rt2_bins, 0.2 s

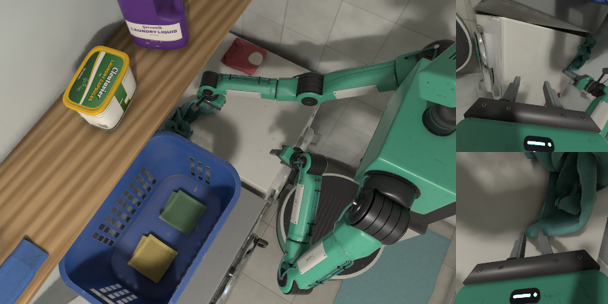R 737 -22 28, 2 -1 -100, 100 -3 2, 27. L 383 78 128, 57 -16 -80, 81 -2 58, 50. Base. Camera 293 577 1403, 19 -31 -93, -87 -49 -2

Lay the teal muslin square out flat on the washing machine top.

0 128 128 126 128 128 128 192 128 128 128 128 128 128 139 128 128 128
